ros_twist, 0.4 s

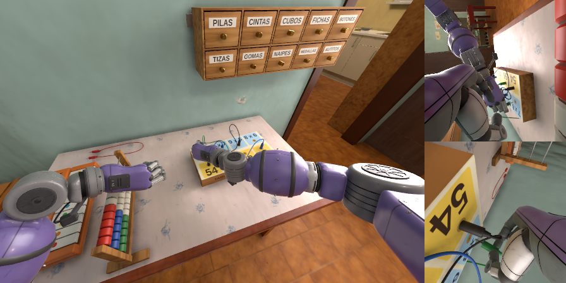R 592 83 101, 92 9 -38, -10 99 -2, 0, tips 20 35 106, 19 55 108, 7 46 62, -10 43 56. L 411 209 171, 83 -5 -55, 6 100 0, 12, tips 18 -28 107, 18 -66 108, 6 -44 74, -10 -40 66. Base. Camera 176 8 532, 72 7 -69, 9 -100 0

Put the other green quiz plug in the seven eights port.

right_twist: {linear: {x: 0.000, y: 0.002, z: -0.003}, angular: {x: -0.10, y: -0.14, z: 0.00}}
right_gripper: {position: 0.000}
right_thumb: {thumb_x: 0.000, thumb_y: 0.000, thumb_z: 0.000}
right_index: {index_x: 0.000, index_y: 0.000, index_z: 0.000}
right_middle: {middle_x: 0.000, middle_y: 0.000, middle_z: 0.000}
right_ring: {ring_x: 0.000, ring_y: 0.000, ring_z: 0.000}
left_twist: {linear: {x: 0.000, y: 0.000, z: 0.000}, angular: {x: 0.00, y: 0.00, z: 0.00}}
left_gripper: {position: 0.011}
left_thumb: {thumb_x: 0.000, thumb_y: 0.000, thumb_z: 0.000}
left_index: {index_x: 0.000, index_y: 0.000, index_z: 0.000}
left_middle: {middle_x: 0.000, middle_y: 0.000, middle_z: 0.000}
left_ring: {ring_x: 0.000, ring_y: 0.000, ring_z: 0.000}
cmd_vel: {linear: {x: 0.000, y: 0.000}, angular: {z: 0.000}}
